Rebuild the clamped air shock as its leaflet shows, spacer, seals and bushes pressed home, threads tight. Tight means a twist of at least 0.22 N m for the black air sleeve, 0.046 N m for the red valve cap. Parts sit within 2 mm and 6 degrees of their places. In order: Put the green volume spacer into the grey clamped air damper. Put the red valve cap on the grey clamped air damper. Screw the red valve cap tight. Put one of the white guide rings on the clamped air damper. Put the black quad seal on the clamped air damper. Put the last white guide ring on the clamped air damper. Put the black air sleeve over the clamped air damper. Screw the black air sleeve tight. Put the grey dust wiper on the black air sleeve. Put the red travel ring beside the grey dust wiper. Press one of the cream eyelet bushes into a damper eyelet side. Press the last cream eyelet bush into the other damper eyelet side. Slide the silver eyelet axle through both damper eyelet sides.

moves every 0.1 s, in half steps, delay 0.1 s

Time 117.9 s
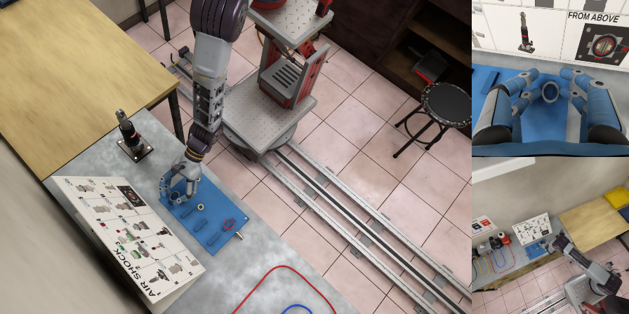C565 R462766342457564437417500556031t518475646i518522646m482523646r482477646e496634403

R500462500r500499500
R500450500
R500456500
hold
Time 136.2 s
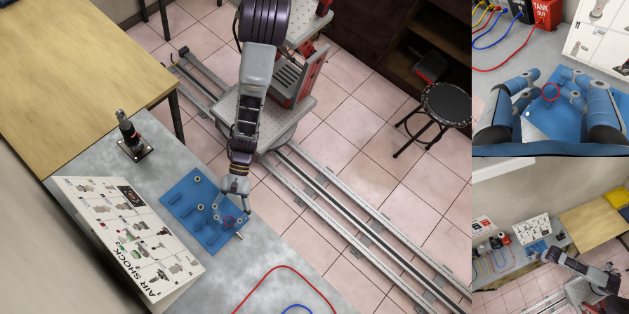C565 R508758321484555418402501519030t518477646i518523646m482524647r482476647e520632397

Rm500499500
R497498503
R477486518500504500500
R456470536500510500500i500500501m500498500r500502500
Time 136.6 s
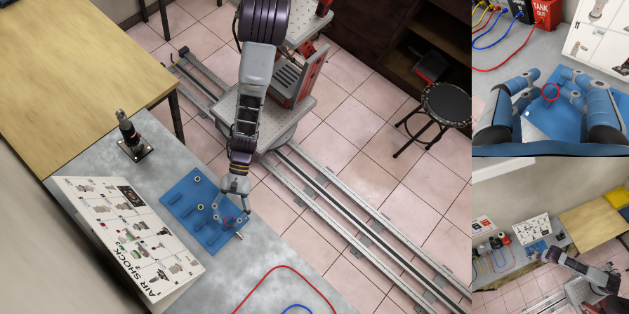C565 R507757322484555418402501519030t518477646i518523646m482524647r482476646e519632397

R438458551500514500500
R429452558500518500500r500502500
R424448563500518500500m500498500
R423448565500518500500
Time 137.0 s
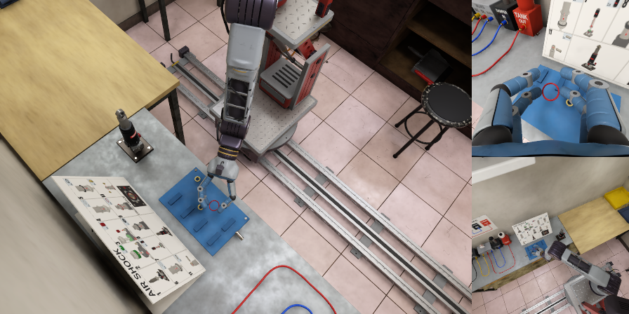C565 R494748332476555420405501530030t518477646i518523647m482523647r482477647e513623400

R421448564500518500500
R423448565500520500500
R424448563499520502500
R424448563501518503500
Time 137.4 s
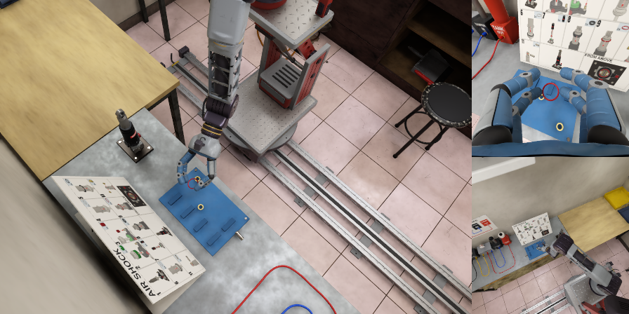C565 R475736347464554424410501543030t518477646i518523647m482523647r482477647e502608409

R423448565502518501500m500499499
R423448565500518500500
R424450563500518500500
R422448562500518500500
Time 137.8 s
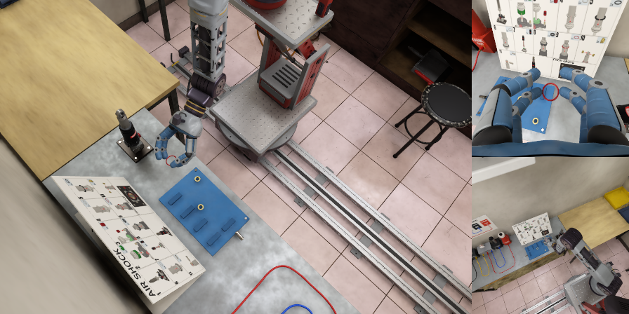C565 R461726359456554429415500553030t518477646i518523647m482523646r482477647e495600416

R422446562500520500500
R423448565500520500500
R423450565500518500500
R421452564500516500500
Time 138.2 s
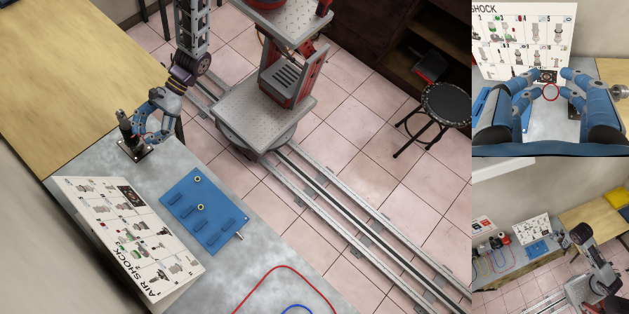C565 R445715373447555435423501564030t518477646i518523647m482523646r482477647e487589427

R420468566502514501500
R420484566
R432498557500504500500m500499500
R447502543
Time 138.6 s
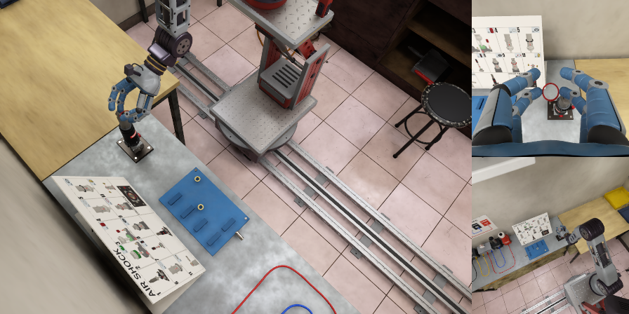C565 R428710386442555440428500570030t518477646i518523647m482523646r482477647e479583439

R471504522
Rr500501499
hold
hold
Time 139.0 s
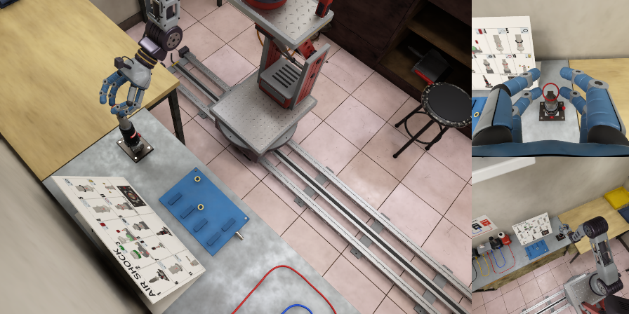C565 R423710390442555440428501570030t518477646i518523647m482523647r482477646e473584443

hold
R502508501t500498500i500501499m500501500r500499500
R504518501r500498500
R504530501i500501500
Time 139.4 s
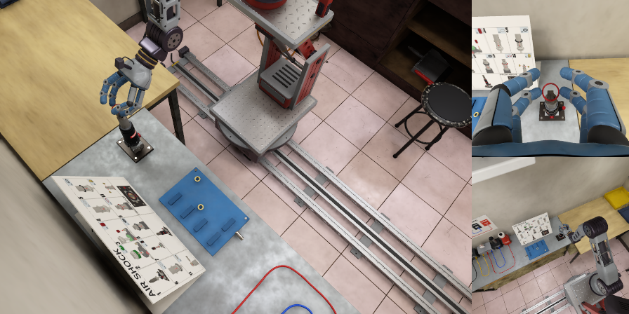C565 R423711390442555440429501570031t518476646i518523647m482524647r482477646e473584443

R502536501
R500538500
R500536500
R500530500
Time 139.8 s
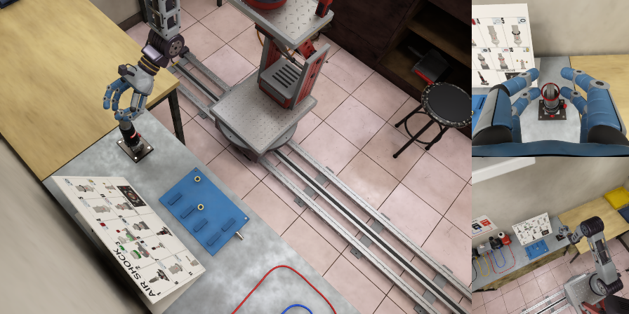C565 R423719391442555440429501570033t518475646i518524647m482524647r482475646e470591439

R500528500
R500530500r500501500
R500536500
R500538500
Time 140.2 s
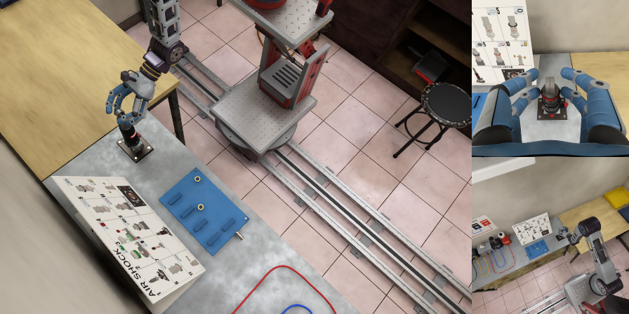C565 R423725391442555440429501570033t518475646i518524647m482525647r482475646e468596437

R500534500r500501501
R500526500
R500520500
Rr500501500
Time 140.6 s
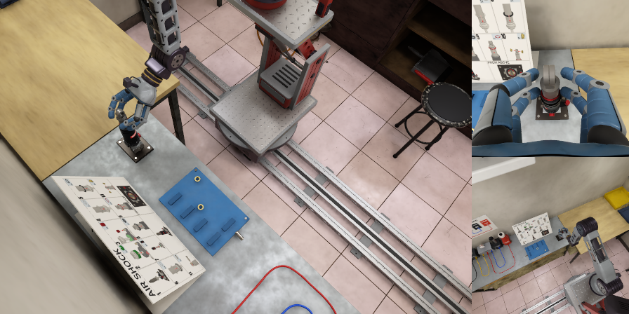C565 R423731391442555440429501570033t518475646i518524647m482525647r482475647e465602435

R500504500
hold
Rr500501499
Ri500501500m500501500r500500499
Rt500493503i500507502m500507502r500493502
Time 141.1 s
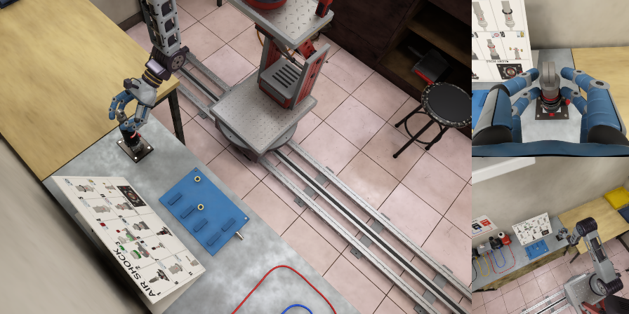C565 R423732391442555440429501570033t518475646i518524647m482525647r482475647e465603434

Rt500481504i500523504m500523504r500477504
Rt500462502i500538502m500537502r500463502
Rt500462499i500540498m500540498r500460498
Rt500474497i500529496m500528496r500472496
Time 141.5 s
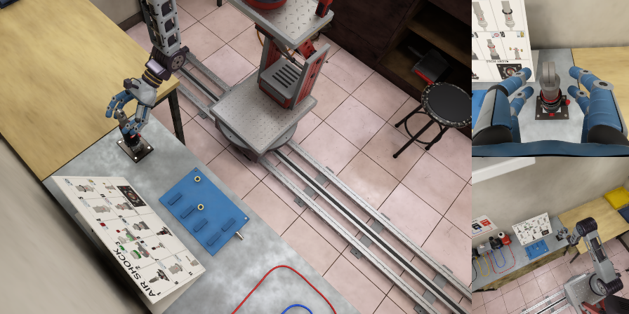C565 R423732391442555440429501570074t518455651i518545651m482546651r482454651e465603434

Rt500485496
hold
Rm500502499r500498499
Rt500499500
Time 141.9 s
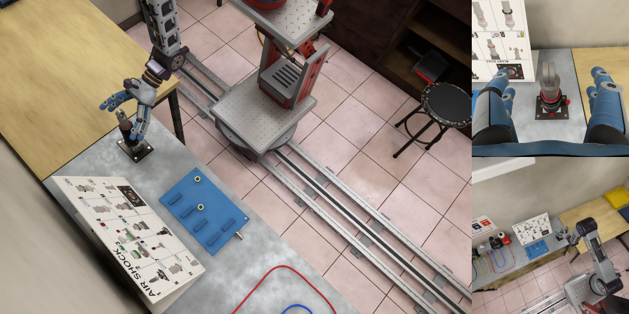C565 R423732391442555440429501570126t518426647i518574647m482573647r482427647e465603434

R501500503t500504501i500499500m500499500r500500499
R512496515503500499500t500509501i500496500m500496500r500504500
R530490529506500496500t500512500i500492499m500493500r500507500
R555486536510498491500t500510499i500490499m500491499r500510500
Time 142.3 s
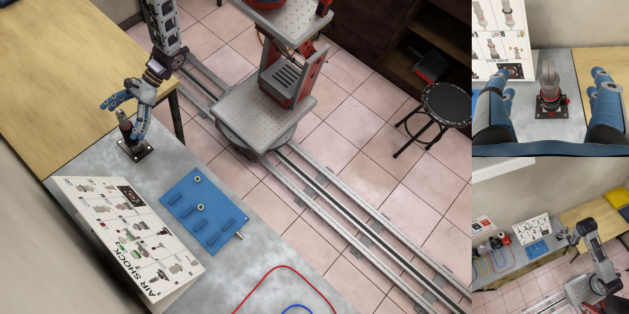C565 R424732392442555440429500570126t518429647i518572647m482572647r482428647e465603434

R575484534516494484500t500508499i500490499m500490500r500510500
R590488514522488480500t500506500i500490500m500489500r500511500
R597496489527484476500t500505500i500490500m500489500r500511500
R591516461532482475500t500504500i500489500m500489500r500511500
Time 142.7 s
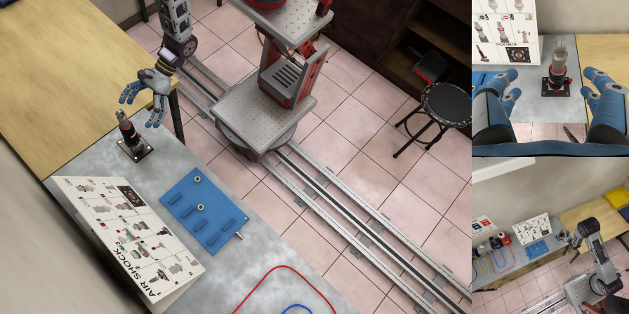C565 R439729398450566444426500567101t518442647i518559647m482560647r482440647e472593436

R578536444534480476500t500505500i500489500m500489500r500511500
R563552433533480477500t500507500i500489497m500489497r500511497
R554560430533482477500t500508500i500489492m500488492r500511492
R549564426532484479500t500508500i500489488m500489488r500511488
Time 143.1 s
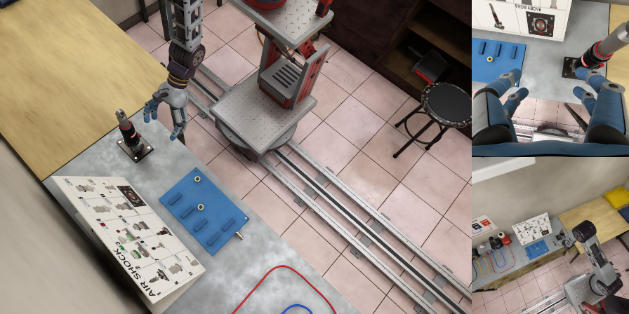C565 R457738387472586458416499555078t518450647i518544645m482544645r482457645e485592426

R548564428532484481500t500508496i500490487m500490487r500510487
R538550443526488486500t500508492i500490491m500490491r500510491
R526532462517492489500t500508490i500490496m500490496r500510496
R518522472511494493500t500509488i500490499m500490499r500510499
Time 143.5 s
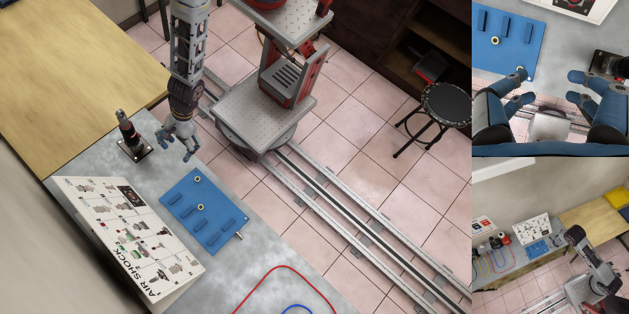C565 R466749375485595474412499547056t518459643i518531632m482531632r482469632e489600419

R515520475510494495500t500510492i500495500m500495500r500505500
R515520474510496495500t500509495i500496500m500496500r500504500
R517522474511496498500t500507498
R525532464515494494500t500506499i500498500
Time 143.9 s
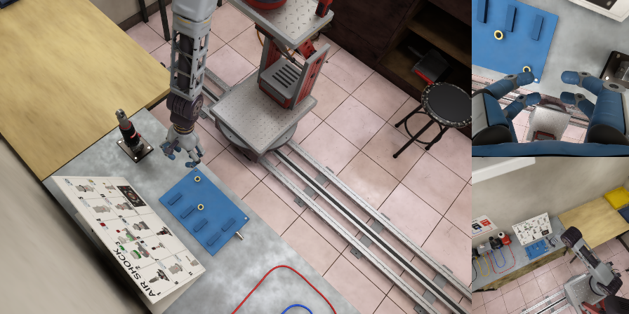C565 R470754370491598481410500543036t518471631i518523631m482523631r482477631e490605415

R535546448520490490500t500506500
R538552443518490491500t500504500i500497499m500497499r500503499
R534544450513490494500t500505498i500493497m500493497r500508497
R523528470t500499500i500499500m500499500r500501500
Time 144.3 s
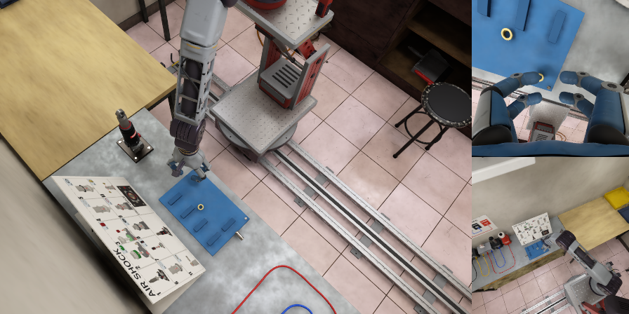C565 R477764360497600494407499537025t518479631i518520630m482520630r482480630e496620406

R511512487503498499500t500499501i500502501m500502501r500498501
R503502499t500499501
R498500499
Rr500499500
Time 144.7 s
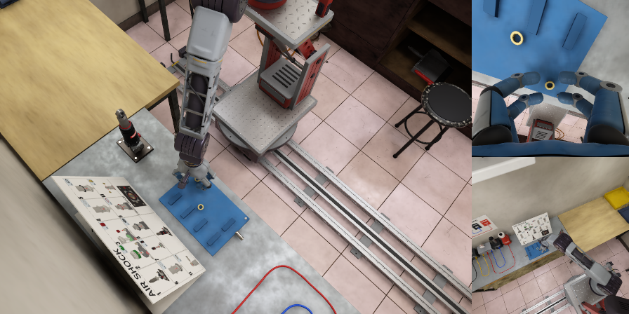C565 R479766357498600496406500535025t518479631i518520631m482520631r482480631e497622405

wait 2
R500504500
R501518498
R501532496498498499500
R501536496
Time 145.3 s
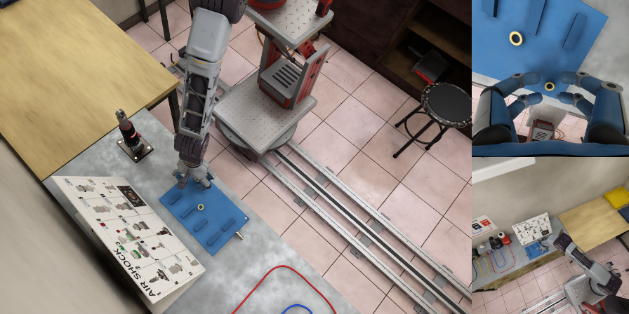C565 R479768356498600496406500535025t518479631i518521631m482520631r482479631e496625405

R501530498
R501518498
R502506501
hold
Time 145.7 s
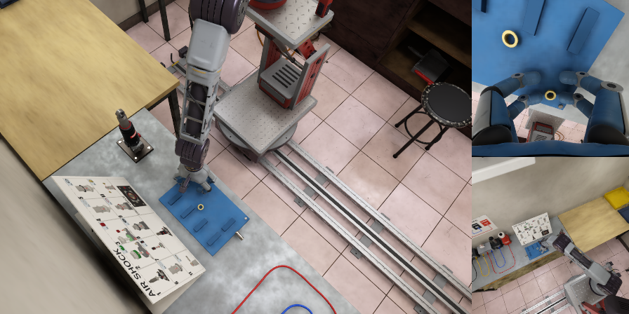C565 R480774356498600495406500534025t518479631i518521631m482521631r482479631e496629404

hold
Rt500502500i500498500m500498500r500502500
Rt500505500i500495500m500495500r500505500
Rt500505500m500495500r500505500
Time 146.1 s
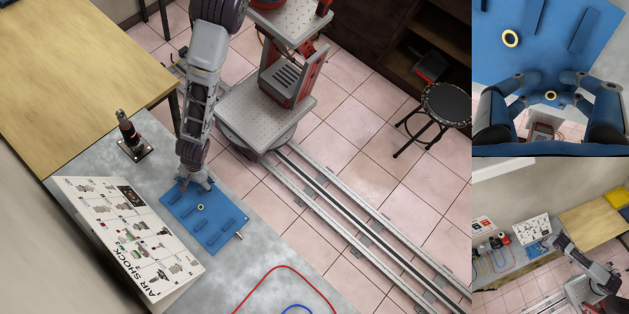C565 R480774356498600495406500534023t518480631i518520631m482520631r482480631e496629404

Rt500504500i500495500m500495500r500505500
Rt500503500i500495500m500495500r500505500
hold
Rt500503500m500499500r500501500
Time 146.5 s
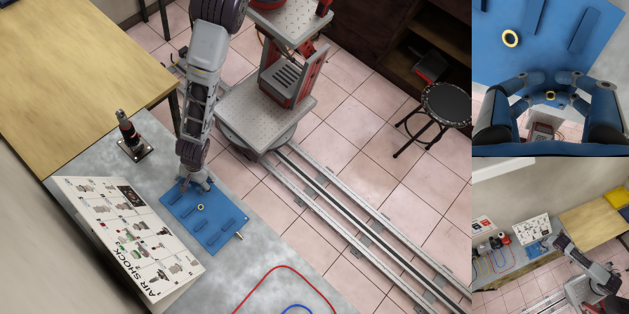C565 R480773356498600495406500534011t518486631i518513631m482515631r482485631e496629404

Rt500499499i500498499m500496498r500504498
Rt500501498i500495497m500493496r500507496
Rt500502498i500493496m500491495r500509495
Rt500503498i500495497
hold
